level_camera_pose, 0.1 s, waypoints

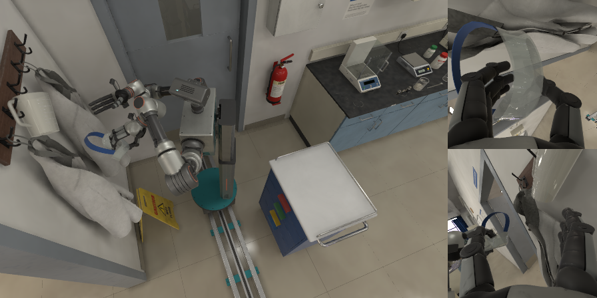R -572 859 777, -41 -29 -87, -88 40 28, 126, tips 0 -76 145, 23 74 147, 0 74 147, -23 74 147. L -459 885 573, -72 53 -46, 52 84 16, 36, tips 0 32 144, 23 -29 146, 0 -21 146, -23 -30 146. Base. Camera 2361, 0 85 53, 100 0 0
R357715444459471413412540528126t500500500i500500500m500500500r500500500 L385721393428553454552584516036t500500500i500500500m500500500r500500500 B500500500

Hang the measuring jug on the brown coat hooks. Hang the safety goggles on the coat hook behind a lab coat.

R367730437466454418411544513126m500499500 L380709396423535447532593515021t500480495i500512497m500512496r500512496
